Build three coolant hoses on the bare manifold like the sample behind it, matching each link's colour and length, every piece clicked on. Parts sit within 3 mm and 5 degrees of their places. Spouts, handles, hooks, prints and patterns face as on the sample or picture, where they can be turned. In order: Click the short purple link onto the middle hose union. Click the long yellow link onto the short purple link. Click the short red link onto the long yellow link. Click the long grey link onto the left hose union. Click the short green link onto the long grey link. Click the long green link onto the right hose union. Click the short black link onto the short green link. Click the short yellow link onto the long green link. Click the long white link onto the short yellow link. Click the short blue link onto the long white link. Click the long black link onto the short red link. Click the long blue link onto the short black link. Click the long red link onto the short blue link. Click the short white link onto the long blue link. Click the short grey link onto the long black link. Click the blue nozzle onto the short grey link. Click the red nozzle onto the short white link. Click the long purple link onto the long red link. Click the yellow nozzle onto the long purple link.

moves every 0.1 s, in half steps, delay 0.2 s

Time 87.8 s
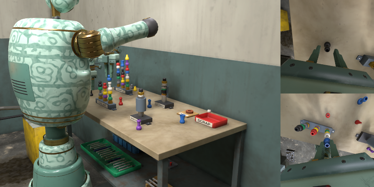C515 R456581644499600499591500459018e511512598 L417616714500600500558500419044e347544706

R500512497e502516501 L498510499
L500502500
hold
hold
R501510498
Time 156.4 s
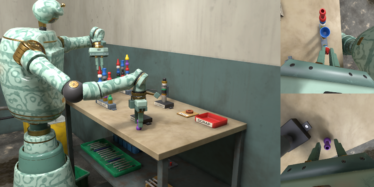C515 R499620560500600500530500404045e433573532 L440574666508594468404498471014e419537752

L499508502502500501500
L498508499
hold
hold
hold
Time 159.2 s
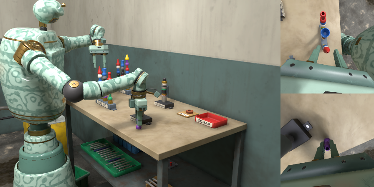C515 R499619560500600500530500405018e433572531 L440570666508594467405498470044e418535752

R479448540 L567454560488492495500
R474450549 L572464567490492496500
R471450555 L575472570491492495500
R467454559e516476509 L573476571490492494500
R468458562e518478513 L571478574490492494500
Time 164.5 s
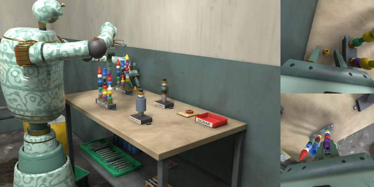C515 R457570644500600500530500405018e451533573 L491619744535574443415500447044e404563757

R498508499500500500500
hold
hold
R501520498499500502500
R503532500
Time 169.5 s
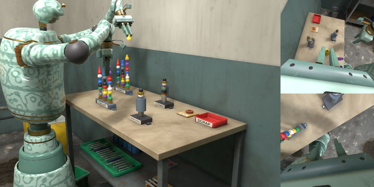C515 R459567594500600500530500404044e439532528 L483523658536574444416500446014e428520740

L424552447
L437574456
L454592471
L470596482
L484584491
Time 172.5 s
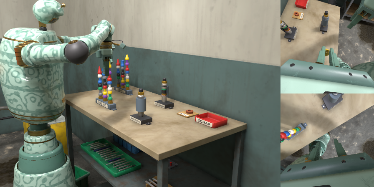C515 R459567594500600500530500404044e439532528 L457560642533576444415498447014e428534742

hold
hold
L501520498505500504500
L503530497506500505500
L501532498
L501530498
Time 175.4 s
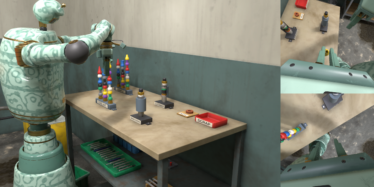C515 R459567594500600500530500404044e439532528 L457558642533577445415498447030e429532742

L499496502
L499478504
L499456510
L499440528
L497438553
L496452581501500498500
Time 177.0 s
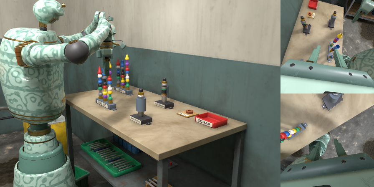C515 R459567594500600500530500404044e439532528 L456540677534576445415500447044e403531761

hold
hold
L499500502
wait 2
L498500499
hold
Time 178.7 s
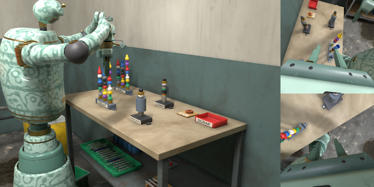C515 R459567594500600500530500404044e439532528 L456541677534576445415500447044e402531762

done
